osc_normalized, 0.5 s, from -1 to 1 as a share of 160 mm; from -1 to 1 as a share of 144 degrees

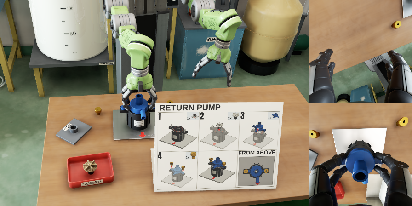R 582 -239 970, 0 1 -100, 24 97 1, 67, tips 19 -41 146, 18 41 147, -18 42 146, -18 -41 146. L 521 102 986, 2 -11 -99, -57 -82 8, 126, tips 18 74 147, 18 -74 147, -18 -74 147, -18 74 147. Base. Camera 1516 -556 1833, -70 29 -65, 33 94 5

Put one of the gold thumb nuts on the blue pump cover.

[0.001, -0.002, 0.207, 0.000, 0.000, 0.000, -0.09, 0.000, 0.000, 0.000, 0.000, 0.000, 0.000, 0.000, 0.000, 0.000, 0.000, 0.000, 0.000, 0.000, 0.000, 0.000, 0.000, 0.000, 0.000, -1.00, 0.000, 0.000, 0.000, 0.000, 0.000, 0.000, 0.000, 0.000, 0.000, 0.000, 0.000, 0.000, 0.000, 0.000, 0.000]
